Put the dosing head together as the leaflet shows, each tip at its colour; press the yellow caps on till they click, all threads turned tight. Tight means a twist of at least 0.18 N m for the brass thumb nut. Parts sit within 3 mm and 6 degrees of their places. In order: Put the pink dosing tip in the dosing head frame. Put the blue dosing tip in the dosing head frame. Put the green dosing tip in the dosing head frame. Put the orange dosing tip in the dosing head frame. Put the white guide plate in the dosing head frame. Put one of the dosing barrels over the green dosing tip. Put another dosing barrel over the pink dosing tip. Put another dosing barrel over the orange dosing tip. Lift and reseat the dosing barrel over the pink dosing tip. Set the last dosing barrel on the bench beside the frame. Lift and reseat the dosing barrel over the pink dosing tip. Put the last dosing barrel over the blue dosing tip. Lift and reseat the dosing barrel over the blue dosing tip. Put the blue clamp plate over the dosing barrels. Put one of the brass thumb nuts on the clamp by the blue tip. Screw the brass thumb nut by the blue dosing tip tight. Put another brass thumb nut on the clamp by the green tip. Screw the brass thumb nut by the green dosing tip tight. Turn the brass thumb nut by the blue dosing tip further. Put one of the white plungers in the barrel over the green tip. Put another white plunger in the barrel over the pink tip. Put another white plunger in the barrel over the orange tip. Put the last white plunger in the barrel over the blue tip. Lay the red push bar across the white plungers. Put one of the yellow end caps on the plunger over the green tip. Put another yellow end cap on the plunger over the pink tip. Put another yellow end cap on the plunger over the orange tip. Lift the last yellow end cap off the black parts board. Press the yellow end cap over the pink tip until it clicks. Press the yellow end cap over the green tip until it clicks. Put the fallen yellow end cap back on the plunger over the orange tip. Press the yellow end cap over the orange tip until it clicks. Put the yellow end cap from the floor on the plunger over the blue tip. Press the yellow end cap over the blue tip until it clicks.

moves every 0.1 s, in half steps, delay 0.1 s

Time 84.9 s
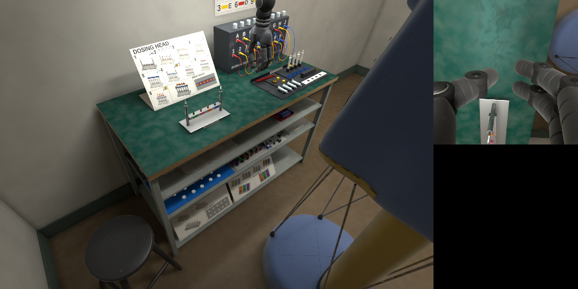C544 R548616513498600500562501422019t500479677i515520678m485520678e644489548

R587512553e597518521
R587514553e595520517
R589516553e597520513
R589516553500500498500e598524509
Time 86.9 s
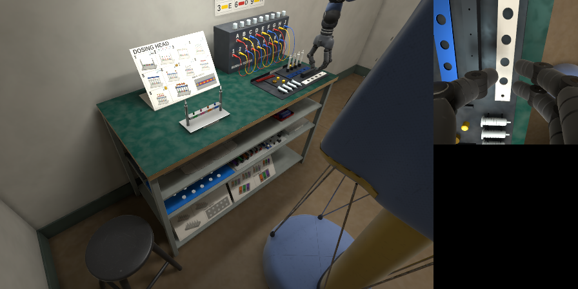C544 R642646572499600499563500422019t500479677i515520678m485520678e739526541

R508512502
R500500498
hold
hold
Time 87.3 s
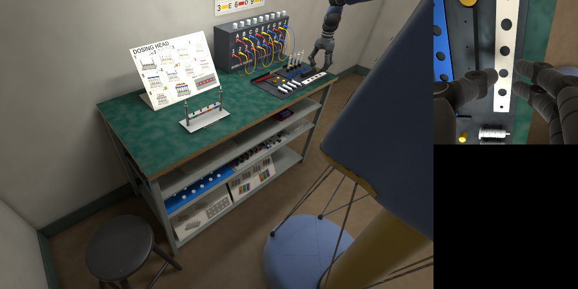C544 R643648572500600500563500422019t500479677i515520678m485520678e740527541

R500516498
R500534498e498532506
R500538498
R500532498
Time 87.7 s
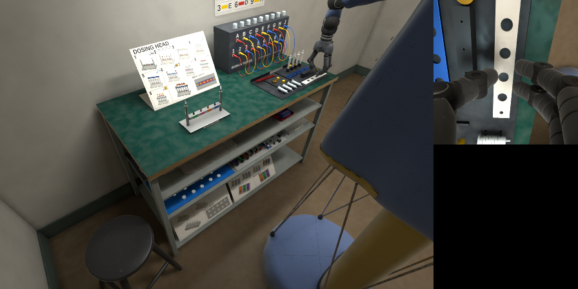C544 R643654573500600499563499422019t500479677i515520678m485520678e739531542

R498518496502500500500
R498510494e504516500
R500502496
hold
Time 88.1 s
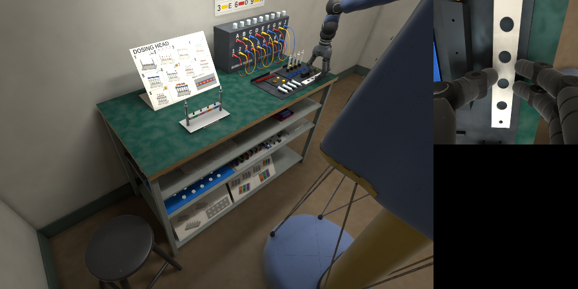C544 R643658572500600500563500422019t500479677i515520678m485520678e739533542

hold
hold
Rt500505500i500495500m500496500
hold
Rt500505500i500495500m500496500
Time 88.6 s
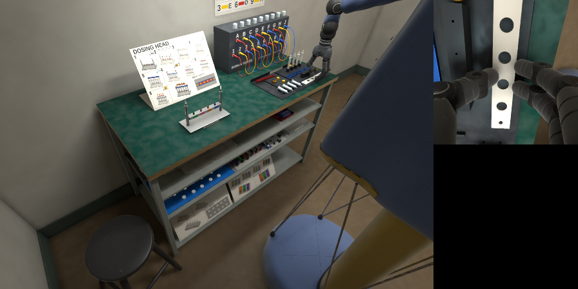C544 R643658572500600500563500422013t500482677i515517678m485518678e739533542

R500498498t500505500i500495500m500496500
Rt500505500i500495500m500496500
Rt500501499i500499499m500501500
Rt500504498i500496498m500498499
Rt500508496i500494497m500495498
Rt500510496i500492497m500493497
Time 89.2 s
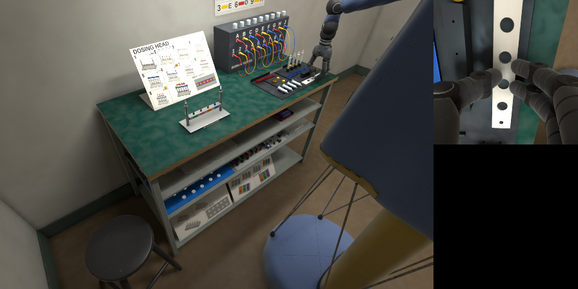C544 R643658573500600500563500422009t500484677i515516678m485516678e739533542

hold
R498492498
R498484498
R490470491
R477456483
R453450471
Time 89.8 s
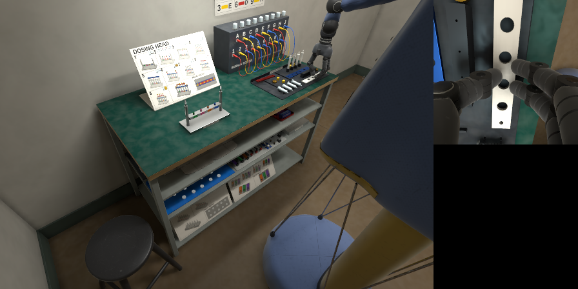C544 R641654572500600500563500422009t500484677i515516678m485516678e739531542

R430450458e451470523
R417454449e436466529
R411458447e428468530
R413464447e424470528
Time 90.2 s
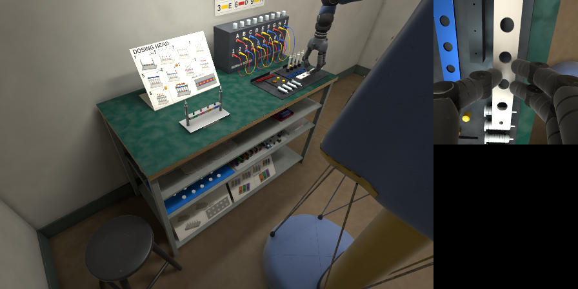C544 R626644563500600501563500422009t500484677i515516678m485516678e725524548

R415466447e422472526
R411466445e416476525
R409468445e415476523
R409472445e413476519
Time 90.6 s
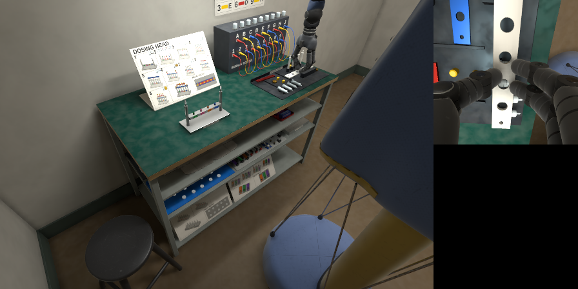C544 R606637551500600500563500422009t500484677i515516678m485516678e705517554

R411472447e413478515
R411472445e409478511
R411472445e409480509
R411472445e408480505
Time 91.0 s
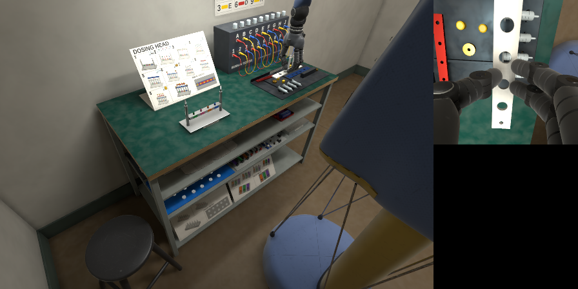C544 R586631539500600500563500422009t500484677i515516678m485516678e683511557

R407474445e400462497
R407476445e395448486
R409474445500502500500e397458484
R411476447e408482489
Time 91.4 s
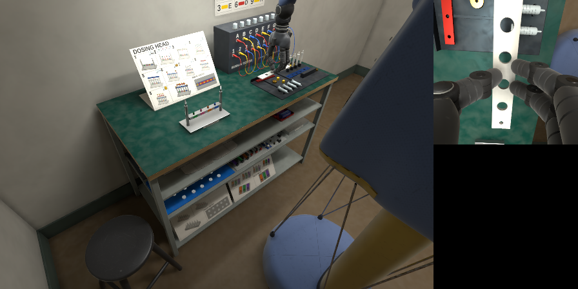C544 R565626528501600500563500422009t500484677i515516678m485516678e659500554

R409478445500500502500e409490487
R411480445e409492483
R409478445e407492479
R409480445e409494475
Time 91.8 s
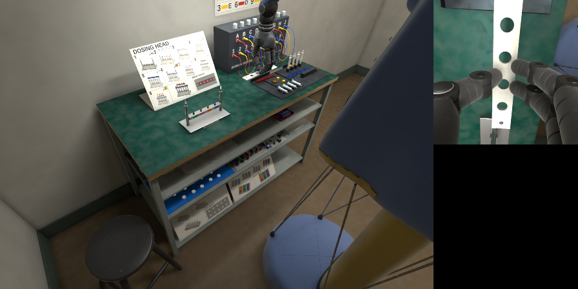C544 R545622516501600500562500422009t500484677i515516678m485516678e637497550

R409482445e409494471
R409484445
R407482445
R409486443
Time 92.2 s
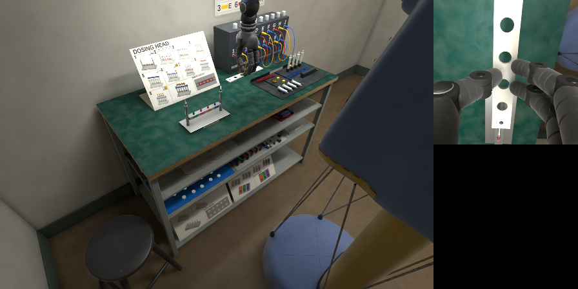C544 R524618504501600500562500422009t500484677i515516678m485516678e616496542

R409488443e412502457
R407488445e412500453
R407490445e415504451
R411496445e417510449
